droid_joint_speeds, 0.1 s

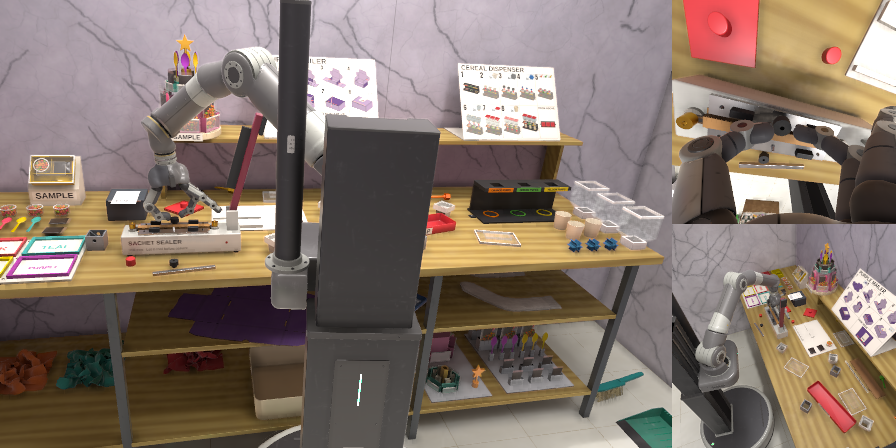R joints -55 49 -5 76 -20 67 101, 476 501 94, 4 -8 -100, 39 -92 9, 23, tips 0 -25 158, 30 122 159, 0 22 160, -30 124 157. Torso joints 734. Base. Camera -1008 149 739, 91 -8 -40, -6 -100 7

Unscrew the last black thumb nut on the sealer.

[0.02, 0.00, 0.01, 0.00, -0.01, 0.00, -0.06, 0.89, 0.000, 0.024, 0.000, 0.000, 0.000, 0.000, 0.000, -0.026, 0.000, 0.000, 0.000, 0.000, 0.000, 0.000, 0.000, 0.00]
